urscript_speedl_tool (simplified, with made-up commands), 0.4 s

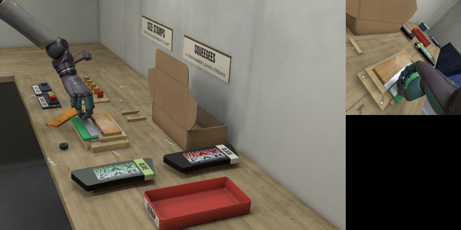R -282 567 1399, 1 100 0, 71 0 -70, 20, tips 14 28 124, 24 62 125, 6 64 125, -10 43 56, -22 42 51. Base. Camera 631, 1 37 93, 100 -4 0

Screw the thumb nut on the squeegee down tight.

speedl(in_tool([-0.002, 0.001, 0.000, 0.00, -0.01, 2.09]), a=5)
rq_move(242)
set_thumb([0.000, 0.000, 0.000])
set_index([0.000, 0.000, 0.000])
set_middle([0.000, 0.000, 0.000])
set_ring([0.000, 0.000, 0.000])
set_little([0.000, 0.000, 0.000])
set_base([0.000, 0.000, 0.000])
